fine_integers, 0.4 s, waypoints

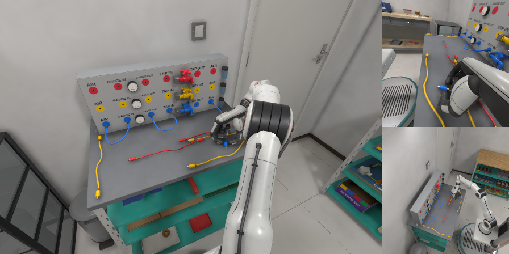R 507 -266 0, -39 22 -89, 49 87 1, 11, tips 25 44 154, 25 89 157, 9 62 106, -14 57 94, -30 55 85. Base. Head -23 38. Camera 20 120 586, 72 -31 -62, -40 -92 0
50744,-26574,34,-6720,-26032,-1698,1079,2466,4352,15431,2467,8944,15654,875,6177,10550,-1420,5667,9400,-3009,5522,8457,0,0,0,-4095,6718

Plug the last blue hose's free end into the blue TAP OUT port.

50764,-26580,-459,-6723,-26036,-1694,1076,2470,4357,15431,2445,8945,15645,861,6177,10561,-1428,5666,9390,-3036,5496,8476,3,4,1,-3982,6737
